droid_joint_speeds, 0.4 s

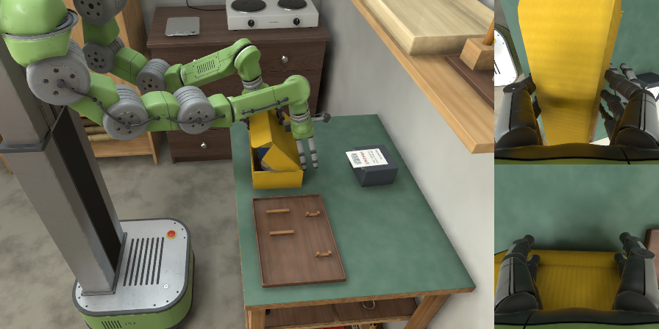R joints -21 36 27 29 151 95 -98, 675 25 72, 22 7 -97, 1 -100 -7, 126, tips 18 -73 147, 18 73 147, -18 72 147, -18 -72 147. L joints -15 -13 65 64 131 126 -31, 545 96 141, 27 0 -96, 96 1 27, 71, tips 19 48 146, 18 -40 146, -18 -41 146, -18 49 147. Torso joints 670. Base. Camera 422 -909 894, 4 73 -68, 100 -6 0

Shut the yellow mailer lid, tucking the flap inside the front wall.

[0.00, 0.02, -0.02, -0.01, 0.01, -0.01, 0.00, 0.00, 0.000, 0.000, 0.000, 0.000, 0.000, 0.000, 0.000, 0.000, 0.000, 0.000, 0.008, 0.003, 0.00, 0.01, -0.01, -0.01, 0.00, 0.00, 0.00, 0.78, 0.000, -0.003, -0.001, 0.000, 0.002, 0.000, 0.000, 0.002, 0.000, 0.000, -0.006, -0.001, 0.000, 0.000, 0.000, 0.000]
